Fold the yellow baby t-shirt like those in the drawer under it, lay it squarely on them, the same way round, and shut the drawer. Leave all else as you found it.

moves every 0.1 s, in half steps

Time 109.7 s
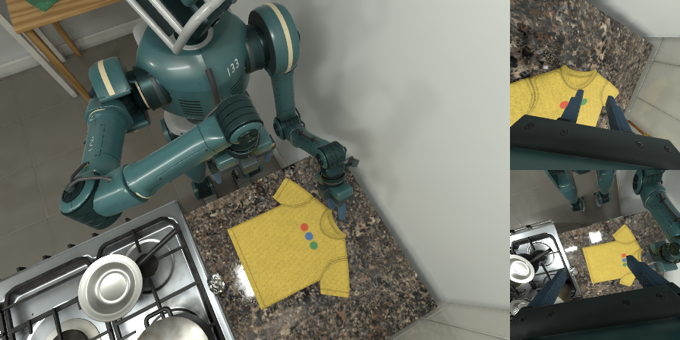C569 R492656312500600501590500544110e427628286 L563720301525582449537443427042e529726380

hold
R503510488500504500500e491494501 L500502496502500501500
R506520474500510500495e482488502 L502504490504500501500
R508530462500514500500e477482504 L504504484506500502500
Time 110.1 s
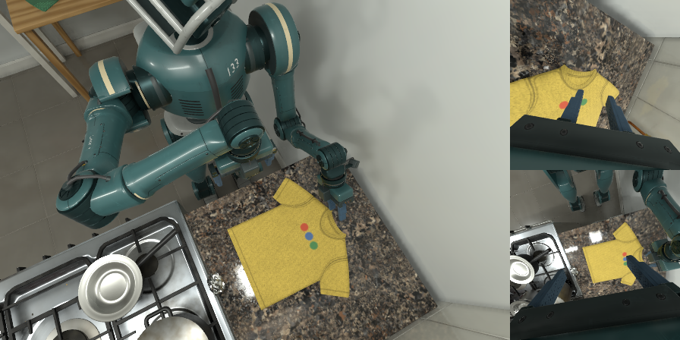C569 R492658310500600501591500541110e426626286 L564720300525583450537444426042e529726379

R509534456500516500492e479482505 L505506483506500502500
R510540448500520500500e486496499 L504506480506500502500
R511546444498524499487 L504508478507502503500
R513552441498526499500 L505508476509502506500
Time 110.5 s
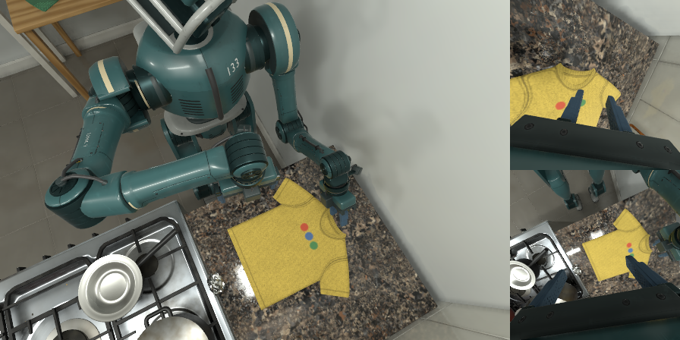C569 R494667299499600501596500528103e423626286 L565722296523585453538448423042e531723375

R512556438500526500490 L505512476509500506500
R513558434501528498500 L506512474509500504500
R513560434500530500494 L506512474511500504500
R513564434498532499500 L506512474511500504500
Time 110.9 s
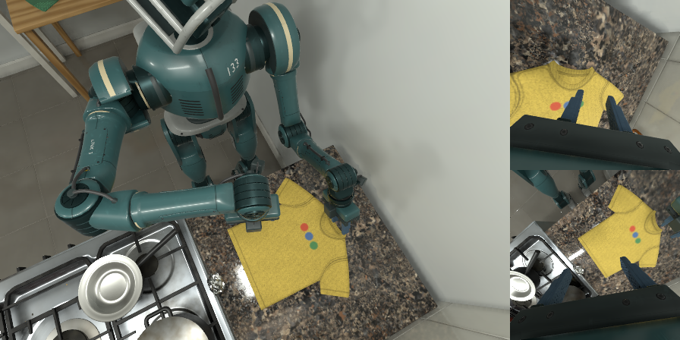C569 R497679286499600501600501507087e423633284 L566724291520589460539455420042e532720369

R513566434498534499495 L507514477511500504500
R511568435498534499500 L505514476511502504500
R512568438500534500494 L505516476512502507500
R511568440501536498500 L505518476512502507500
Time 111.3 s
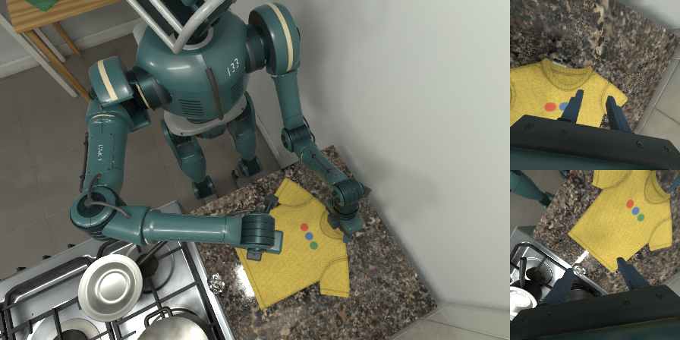C569 R500693272499600501598501482076e426640282 L567727286516593468540464416042e534715363

R510568442499536497494 L504518478513500505500
R509568445498536499500 L504518480511500504500
R507568451500536500495 L506518481511500504500
R505566455498536499500 L507518483512502507500
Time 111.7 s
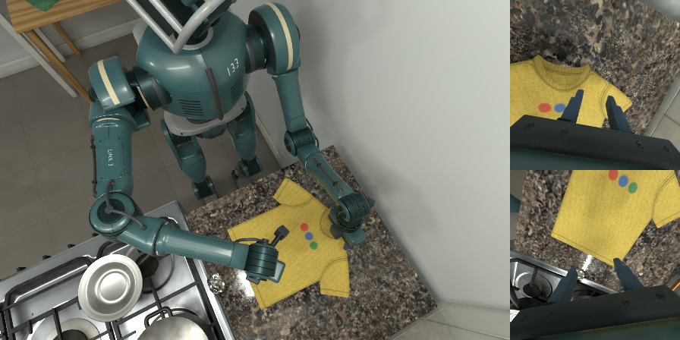C569 R502708261500600501590501457065e431648282 L568731281512596476541474413042e536710357

R506566457498536499494 L504518484512502507500
R504562463498534499500 L503518488511500504500
R504560467500534500495 L503520488511500504500
R503558471500532500500 L502518490511500504500
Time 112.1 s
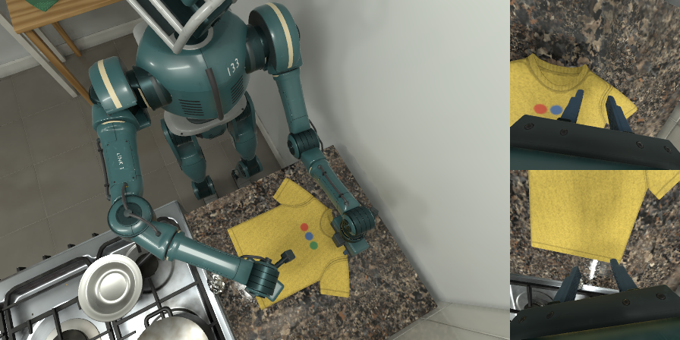C569 R503722253500600501576501435054e435655283 L569735279507599485542484411042e538705352

R501556475498530499496 L501518492511500504500
R500552478498530499500 L502518494509502504500
R500548483500528500496 L502516494509502506500
R500544485500526500500 L502516494509500506500
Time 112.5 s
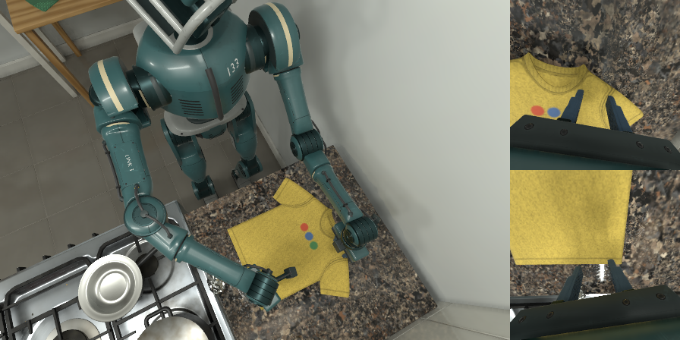C569 R503733248500600501560501420046e440662285 L569739277503600493542492409042e539700349

R500540489498522499500 L501516496507500503500
R497536490498520499500 L499514497507500503500
R498530493500518500496 L500512500506500502500
R500524496500516500500 L501508498504500501500
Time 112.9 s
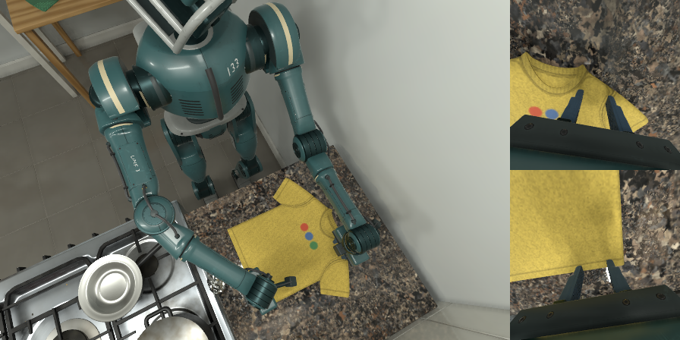C569 R503741246500600500547500412042e443667287 L569742277501600498542498409042e540696346

R499518497500512500500 L500508500504500501500
R499512497 L501504498
R500506500500502500500
R500500500 L500500500
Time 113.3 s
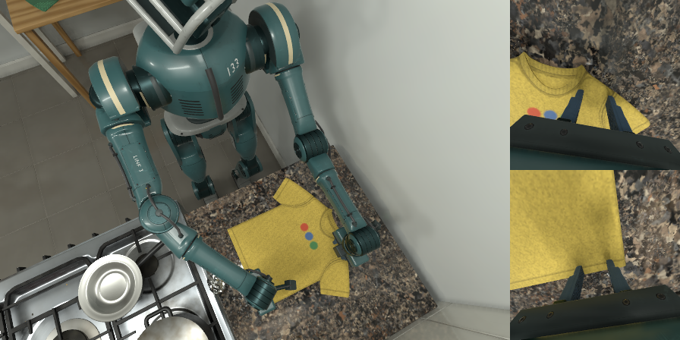C569 R503743246500600500542500409042e444668288 L570743276500600500542500409042e541694346

hold
hold
hold
L500502500
R500504500 L500504500
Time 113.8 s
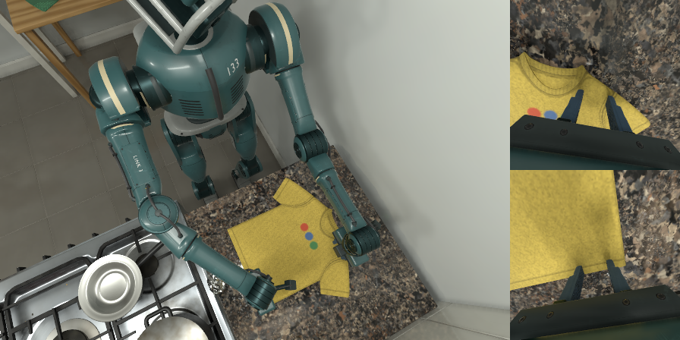C569 R502743246500600500542500409042e444668288 L570743276500600500542500409042e541694346

R500506500 L500506500
R500508500 L500506500
R500506500 L500508500
R500508500 L500508500
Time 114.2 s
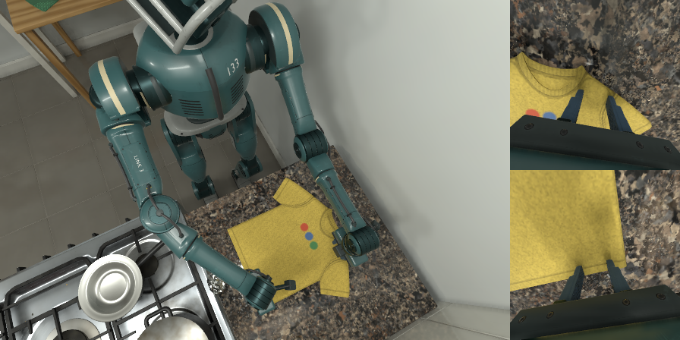C569 R502745246500600500542500409042e444669288 L570745276500600500542500409042e541694346

R500508500 L500506500
R500506500 L500506500
R500506500 L500506500
R500508500 L500506500
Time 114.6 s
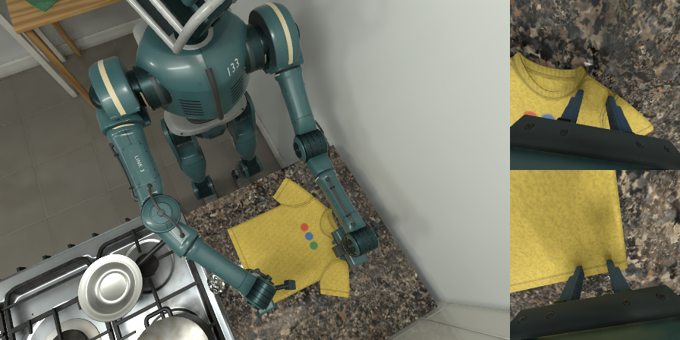C569 R502746246500600500542500409042e445670288 L570746277500600500542500409042e541695346

R500508500 L500506500
R500506500 L500508500
R500506500
R500508500
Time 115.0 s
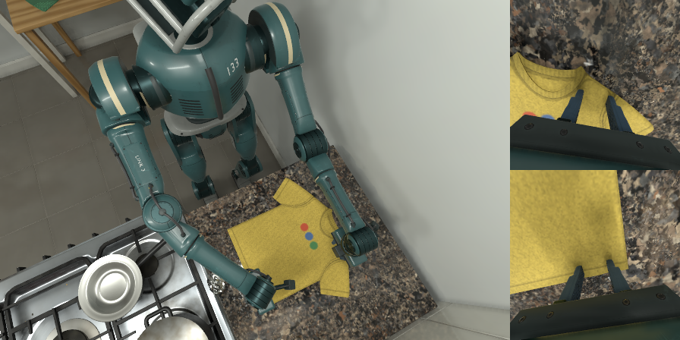C569 R502747246500600500542500409042e445670289 L570746276500600500542500409042e541694346

hold
hold
L500508500
hold
hold
R500506500500500500496 L500508500500500500497
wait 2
